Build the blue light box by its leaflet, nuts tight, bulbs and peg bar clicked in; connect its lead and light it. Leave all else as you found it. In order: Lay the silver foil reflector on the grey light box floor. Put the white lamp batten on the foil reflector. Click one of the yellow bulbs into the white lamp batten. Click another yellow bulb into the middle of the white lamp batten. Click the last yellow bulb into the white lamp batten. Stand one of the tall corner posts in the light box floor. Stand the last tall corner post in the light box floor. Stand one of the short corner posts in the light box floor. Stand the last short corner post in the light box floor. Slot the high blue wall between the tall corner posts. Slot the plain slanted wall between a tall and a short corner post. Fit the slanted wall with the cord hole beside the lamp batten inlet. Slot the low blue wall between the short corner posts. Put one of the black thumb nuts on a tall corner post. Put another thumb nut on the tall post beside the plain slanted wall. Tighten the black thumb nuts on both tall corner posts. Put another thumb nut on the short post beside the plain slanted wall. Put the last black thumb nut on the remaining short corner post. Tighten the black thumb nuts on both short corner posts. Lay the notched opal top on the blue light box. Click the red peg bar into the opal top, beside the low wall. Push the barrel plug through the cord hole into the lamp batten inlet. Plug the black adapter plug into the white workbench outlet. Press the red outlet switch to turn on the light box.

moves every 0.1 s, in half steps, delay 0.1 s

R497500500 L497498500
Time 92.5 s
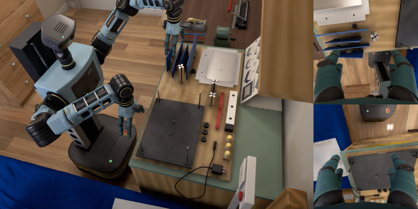C553 R456712390500600500540500592112t519434631i519566631m481566631r481434631e387671359 L506692483500600500460500408112t519566631i519434631m481434631r481566631e451662530

R497496500 L497496500
R497486500e502488501 L497486500e503488497
R499470502e502472501 L497472500e501472498
R499454502e503456500 L497454500e501456498
R497442500e503446503 L497440500e501446496
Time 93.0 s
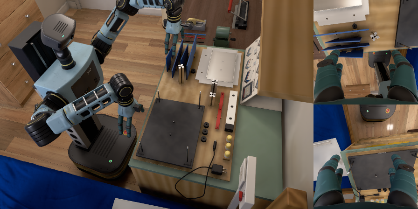C553 R456710390500600500540500592112t519434631i519566631m481566631r481434631e387669359 L506690483500600500460500408112t519566631i519434631m481434631r481566631e451660530

R497432500e503442503 L497432500e502444491
R497436500e503442503 L497436500e501444493
R497438500e503444503 L497438500e502446494
R497444500e502446501 L499444502e503446497
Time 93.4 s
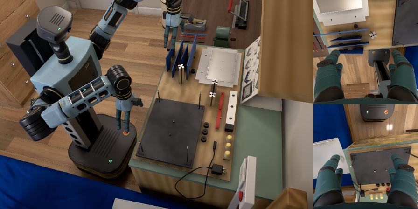C553 R456699390500600500540500592112t519434631i519566631m481566631r481434631e387658359 L506678483500600500461500408112t519566631i519434631m481434631r481566631e451649529

R497442500e502446501 L499442502e503446497
R499444502e503446500 L497444500e503446497
R500446500e503446500 L497444500e503446497
R498446499e503446500 L497446500e503446497
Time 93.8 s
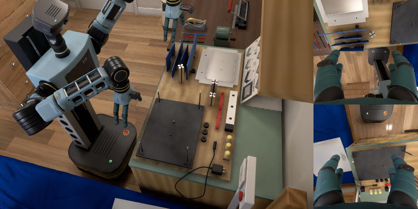C553 R456690390500600500540500592112t519434631i519566631m481566631r481434631e387649359 L506669483500600500460500408112t519566631i519434631m481434631r481566631e451640529

R497446500e502446501 L497446500e503446497
R497446500e502446501 L497446500e503446497
R497446500e502446501 L497446500e503446497
R497450500e503448500 L497450500e503448500
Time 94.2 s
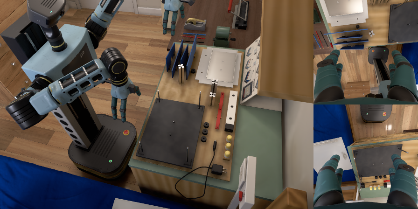C553 R456682390500600500540500592112t519434631i519566631m481566631r481434631e387642359 L506661483500600500460500408112t519566631i519434631m481434631r481566631e451633529

R497462500e503456497 L497462500e502454504
R497478500e503472497 Le503470503
hold
hold
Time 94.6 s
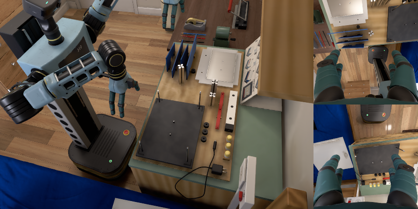C553 R455675390500600500540500592112t519434631i519566631m481566631r481434631e387634359 L506655483500600500460500408112t519566631i519434631m481434631r481566631e451625530

hold
L497496500
B505498502
B515494506
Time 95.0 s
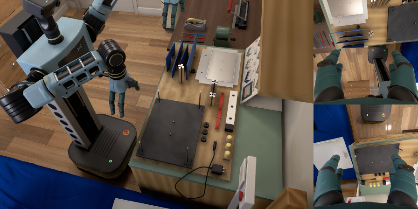C553 R456675390500600500540500592112t519434631i519566631m481566631r481434631e387634359 L506654483500600500460500408112t519566631i519434631m481434631r481566631e451625530

B527489511
B537485515
B545482518
B550481520
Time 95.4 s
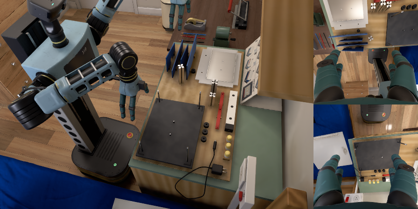C553 R468675384500600500536500593112t519434631i519566631m481566631r481434631e398634352 L515654479500600500464500407112t519566631i519434631m481434631r481566631e457625524

R497498500 B551481520
B549481520
B544483518
B536486515
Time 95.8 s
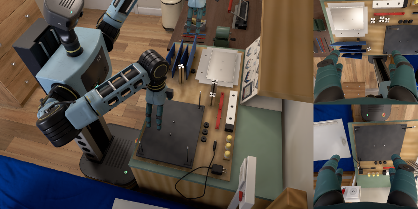C553 R490675374500600500531500595112t519434631i519566631m481566631r481434631e421634338 L531654472500600500469500405112t519566631i519434631m481434631r481566631e470625514

B525490510
B514494506
hold
hold
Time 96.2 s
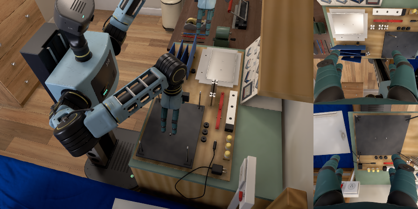C553 R499675370500600500528500596112t519434631i519566631m481566631r481434631e434634331 L538654469500600500472500404112t519566631i519434631m481434631r481566631e476624509

hold
hold
hold
hold
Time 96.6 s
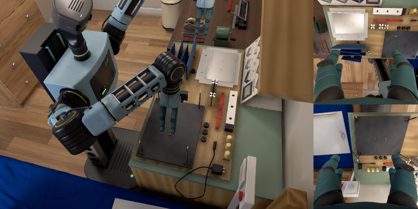C553 R499675370500600500528500596112t519434631i519566631m481566631r481434631e434634331 L537654469500600500472500404112t519566631i519434631m481434631r481566631e477625509

hold
hold
hold
hold
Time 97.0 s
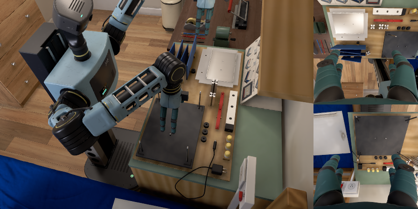C553 R498675370500600500528500596112t519434631i519566631m481566631r481434631e434634331 L537654469500600500472500404112t519566631i519434631m481434631r481566631e477625509

hold
Lt500502499i500498499m500498499r500502499
Lt500509496i500491496m500491496r500509496
Lt500519489i500481489m500481489r500519489
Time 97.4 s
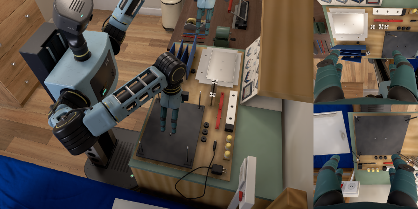C553 R499675370500600500528500596112t519434631i519566631m481566631r481434631e434634331 L538654469500600500472500404112t519567630i519433631m481433631r481567631e477625509

Lt500523485i500476485m500476485r500524485
Lt500519486i500480485m500480485r500520485
Li500488490m500488490r500512490
hold
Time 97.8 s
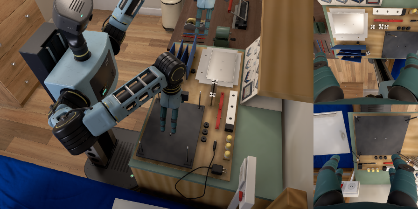C553 R499675370500600500528500596112t519434631i519566631m481566631r481434631e434634331 L538654469500600500472500404112t519592615i519409616m481409616r481591616e477625509

Lt500501499
hold
R494492492500498500500t500505500i500495500m500495500r500505500 L500490503t500498502i500504503m500504503r500496503
R489480478500492497500 L506476508500498500500t500489509i500518513m500518513r500482513e513506487
R483482458499478494500t500505500 L517494517500488500500t500497503i500505504m500505504r500495504e519514492
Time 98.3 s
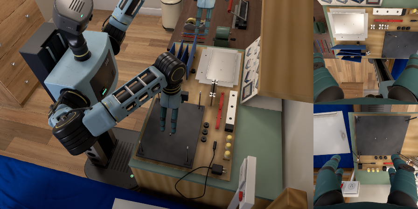C553 R498674370500600500527500596110t519437631i519563631m481563631r481437631e434634331 L538654469500600500472500404112t519593614i519409615m481409615r481591615e477625509

R475500436499456492500t500504500i500496500m500496500r500504500 L533540527500472500500t500487508i500521512m500521512r500479512
R469520423499440489500t500509502i500486503m500486503r500514503 L545586534500454500500t500501499i500495496m500495496r500505496
R471528422499430486500t500501500i500498500m500498500r500502500 L551612539500440500500t500496502i500508504m500508504r500491504e529550537
R471530428499428486500t500509501i500486502m500486502r500514502 L550618540501430498500t500505496i500489493m500489493r500511493e532558539
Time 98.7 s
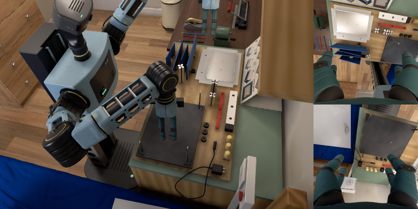C553 R495675359505600501503499600093t519445632i519554633m481554633r481446633e428637325 L544660474499600500489500401112t519585620i519419623m481419623r481581623e480628510

R475528433501426486500t500498499i500503499m500503499r500497499 L548616539501426498500i500492494m500492494r500508494e532558534
R474526437503426487500t500496499i500505498m500505498r500495498 L545610539500424497500e531558528
R474526437504426488500 L545604537500422497500e531560522
R477526437504428488500 L543604535501422498500e527560517
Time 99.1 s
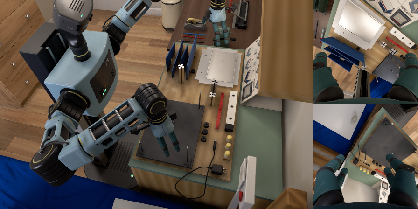C553 R491679348513599506461499592096t519443632i519555632m481555632r481445632e418646315 L552680480499600500531500405112t519588617i519412618m481412618r481588618e485637515

R477526437507428488500 L543602535501422498500e528558510
R477526437509426489500 L543606535501422498500e526558506
R475526436510426490500 L545608537500422497500
R476528431510426490500 L547612538500424497500
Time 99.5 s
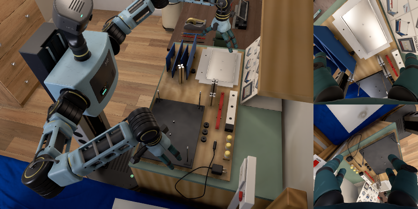C553 R487684338515598516427499568100t519442631i519558631m481558631r481442631e410654310 L560697486499600500569501428112t519588617i519412617m481412617r481588618e490647518

R476530429509428492500 L550616540500428497500e530562486
R476538431511434493500 L545614537501438498500
R478548441509442495500 L534608531501450498500
R484552459507456498500 L522590521500464497500
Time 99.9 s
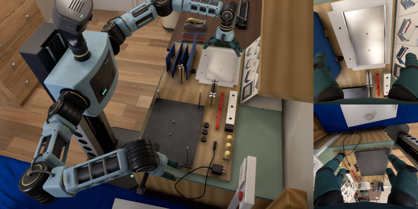C553 R484689327510595528406500534100t519442631i519558631m481558631r481442631e406660308 L568716492499600500592501460112t519589617i519412617m481412617r481588618e494656516

R489550478 L511568512500480497500
R494538492 L503544505
R496522499 L500524503
hold
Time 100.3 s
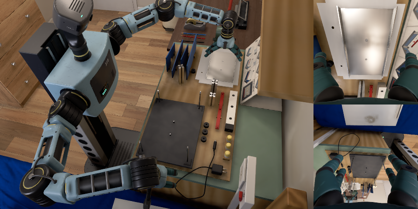C553 R482697323506595531402500519100t519442631i519558631m481558631r481442631e404663308 L570727494500600500596500472112t519589617i519412617m481412617r481588618e496662515

L497504500
R499500502
hold
hold
